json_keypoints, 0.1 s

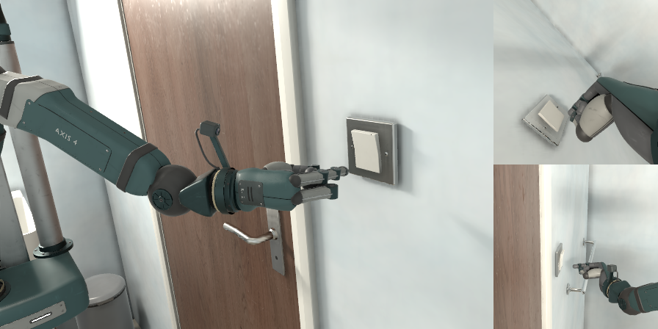R 594 486 1223, 23 97 -2, 97 -23 2, 0, tips 21 44 80, 17 50 125, 6 44 74. Camera 1025 94 1418, -83 48 -28, 53 84 -11
{"arm": {"points": [565.9, 369.4, 1224.9, 583.9, 488.4, 1222.4, 603.4, 483.8, 1222.9], "thumb": [21.1, 44.0, 80.5], "index": [16.9, 49.6, 124.8], "middle": [6.1, 43.6, 74.5]}}

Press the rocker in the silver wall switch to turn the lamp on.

{"arm": {"points": [546.7, 323.9, 1224.7, 568.9, 442.2, 1222.2, 588.2, 436.9, 1222.7], "thumb": [21.2, 44.4, 80.5], "index": [16.9, 48.0, 124.0], "middle": [6.2, 43.2, 74.9]}}
